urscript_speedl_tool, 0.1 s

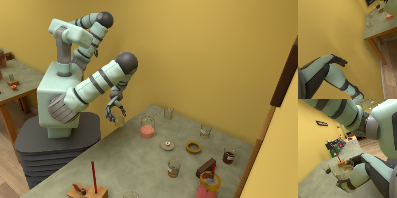R -111 585 819, 58 41 -71, -78 2 -62, 45, tips 13 14 105, 17 72 106, 3 70 105. L -377 499 1378, 0 100 0, -98 0 -19, 81, tips 13 10 103, 18 -89 104, 3 -89 105. Camera 759, 2 51 86, 100 -5 0

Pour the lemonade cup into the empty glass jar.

speedl(in_tool([-0.069, 0.208, 0.142, -0.31, 0.17, 0.05]), a=5) # right
rq_move(160) # right
set_thumb([0.000, 0.000, 0.000]) # right
set_index([0.000, 0.000, 0.000]) # right
set_middle([0.000, 0.000, 0.000]) # right
speedl(in_tool([0.000, 0.001, 0.000, 0.00, 0.00, 0.00]), a=5) # left
rq_move(0) # left
set_thumb([0.000, 0.000, 0.000]) # left
set_index([0.000, 0.000, 0.000]) # left
set_middle([0.000, 0.000, 0.000]) # left
